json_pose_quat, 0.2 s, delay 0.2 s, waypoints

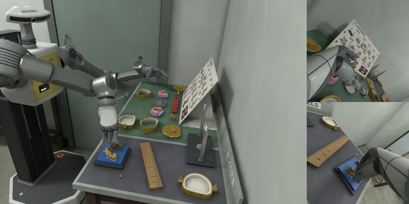R 639 -277 57, 2 -3 -100, 47 -88 4, 0, tips 18 43 122, 19 60 124, 7 48 72, -11 45 63. L 661 306 139, 31 -95 -8, -95 -31 -1, 104, tips 9 10 133, 25 -112 135, 7 -113 135, -11 -113 131. Camera 952 -893 587, -22 87 -45, 96 27 4
{"right": {"position": [0.639, -0.277, 0.057], "rotation": [0.018, 0.970, 0.244, 0.005], "gripper": 0.000, "thumb": [0.018, 0.043, 0.122], "index": [0.019, 0.060, 0.124], "middle": [0.007, 0.048, 0.072], "ring": [-0.011, 0.045, 0.063]}, "left": {"position": [0.661, 0.306, 0.139], "rotation": [0.396, 0.591, -0.434, 0.553], "gripper": 0.104, "thumb": [0.009, 0.010, 0.133], "index": [0.025, -0.112, 0.135], "middle": [0.007, -0.113, 0.135], "ring": [-0.011, -0.113, 0.131]}}

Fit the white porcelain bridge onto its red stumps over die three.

{"right": {"position": [0.637, -0.277, 0.053], "rotation": [0.016, 0.972, 0.236, 0.016], "thumb": [0.018, 0.046, 0.121], "index": [0.019, 0.058, 0.122], "ring": [-0.011, 0.045, 0.064]}, "left": {"position": [0.662, 0.307, 0.138], "rotation": [0.398, 0.587, -0.440, 0.552]}}
